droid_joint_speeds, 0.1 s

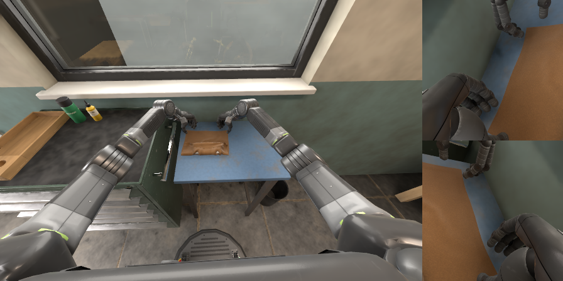R joints 57 16 -46 54 56 -59 -20, 639 -108 40, 0 0 -100, 75 66 0, 40, tips 15 19 124, 21 74 125, 4 74 126, -13 75 122, -28 77 109. L joints 60 12 -50 47 62 -57 -26, 648 87 40, 0 0 -100, -71 71 0, 40, tips 15 -19 124, 21 -74 126, 4 -74 126, -13 -75 122, -28 -77 109. Torso joints 363. Base. Head -3 49. Camera 74 -4 600, 65 -3 -76, -5 -100 0

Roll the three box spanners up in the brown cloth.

[-0.04, 0.01, 0.00, 0.03, -0.04, 0.03, 0.06, 0.58, 0.000, 0.000, 0.000, 0.000, 0.000, 0.000, 0.000, 0.000, 0.000, 0.000, 0.000, 0.000, 0.000, 0.000, 0.000, 0.00, -0.03, 0.01, -0.08, 0.04, 0.02, -0.10, 0.58, 0.000, 0.000, 0.000, 0.000, 0.000, 0.000, 0.000, 0.000, 0.000, 0.000, 0.000, 0.000, 0.000, 0.000, 0.000, 0.000, 0.000, 0.000, 0.00, 0.00, 0.00]
